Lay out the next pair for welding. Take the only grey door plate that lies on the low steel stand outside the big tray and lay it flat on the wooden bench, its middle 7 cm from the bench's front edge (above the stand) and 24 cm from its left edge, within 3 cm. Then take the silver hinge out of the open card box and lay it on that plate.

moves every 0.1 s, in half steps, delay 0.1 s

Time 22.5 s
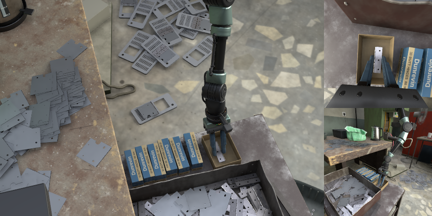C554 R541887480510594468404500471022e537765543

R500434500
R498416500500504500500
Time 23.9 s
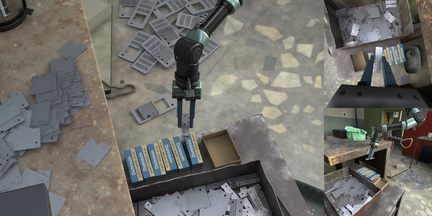C554 R509827467498594466400500507021e555749547

R419436467498522500500e479530443
R415442466500522500500
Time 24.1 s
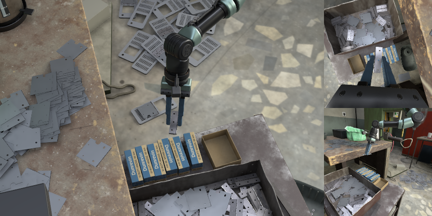C554 R501819464495594466401500515021e555751541

R411450465500522500500
R408460462498522500500
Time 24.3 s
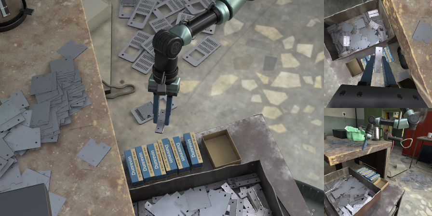C554 R491813460492594467403500524021e551755533

R405472460498520500500
R401486461498520500500
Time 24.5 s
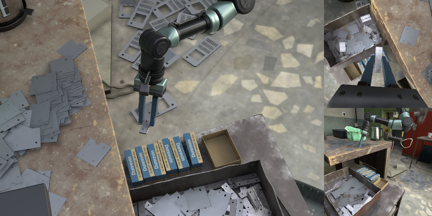C554 R481808456489594467405500532021e545760525

R399500462498518500500e424530437
R401514461500516500500e443506424
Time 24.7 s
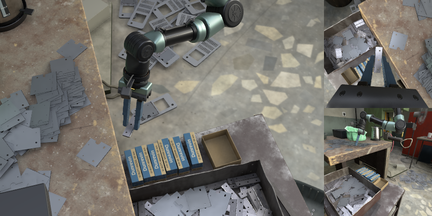C554 R470806452487594468408500539021e536764518

R406528462498516500500e454494425
R416538464497514503500e453498446
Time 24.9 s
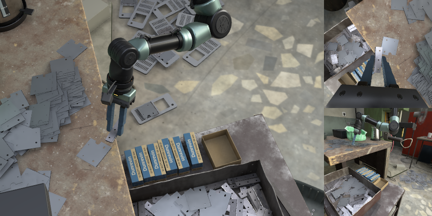C554 R457809447485594470411500546021e526765505

R442550474497510503500e465504476
R467558486499506502500
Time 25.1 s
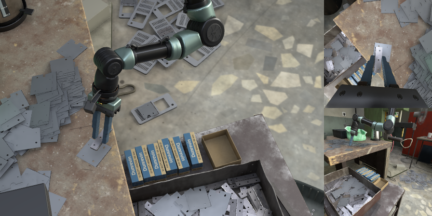C554 R450812445483594471413500550021e523765503

R489548490498504500500
R499534494
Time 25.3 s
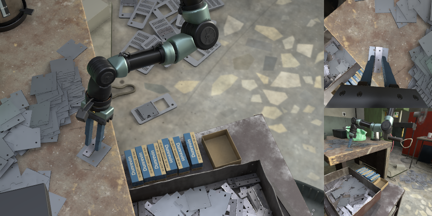C554 R446819443482594471415500552021e520766502

R501518498
hold
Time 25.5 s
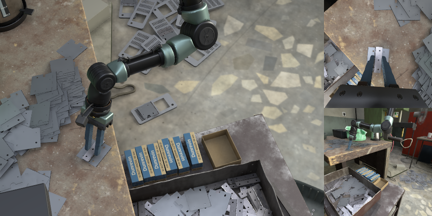C554 R445823443482594471415500553021e520766502

hold
hold
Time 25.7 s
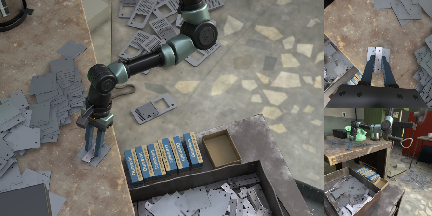C554 R445823442482594470415500553021e520766502

R500498500500500500540
R500494500500500500540
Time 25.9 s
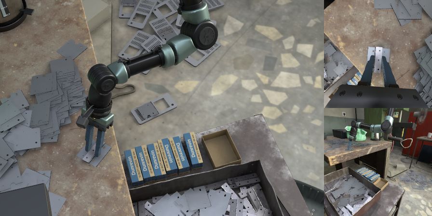C554 R445823442482594470415500553024e520766502

R500480500500500500540
R500462502500500500534
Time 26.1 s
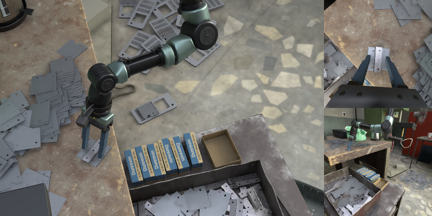C554 R445822443482594470415500553053e520766502

R507440511
R514424521502500500500e510496498
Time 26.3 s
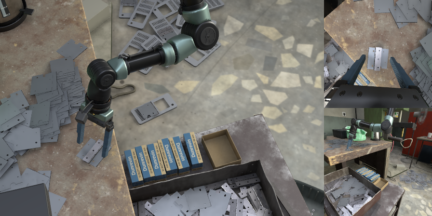C554 R446817443482594470415500553079e521765501

R524420537504500499500e517496504
R531426550e537482492
